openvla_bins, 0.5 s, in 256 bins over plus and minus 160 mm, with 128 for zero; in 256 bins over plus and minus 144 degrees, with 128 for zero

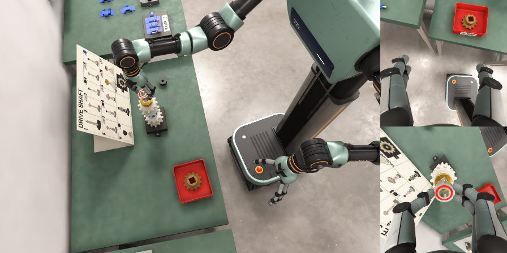R -186 -132 1025, 8 39 92, 91 34 -22, 34, tips 0 -26 146, 12 25 147, -12 26 147. L 265 196 933, -41 50 76, -32 -86 39, 126, tips 0 75 145, 12 -74 147, -12 -74 147. Base. Camera 1155, -7 -39 -92

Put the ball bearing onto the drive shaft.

129 132 141 128 128 128 39 128 128 128 128 128 128 128 128 128 128 128 128 128 128 128 255 128 128 128 128 128 128 128 128 128 128 128 128
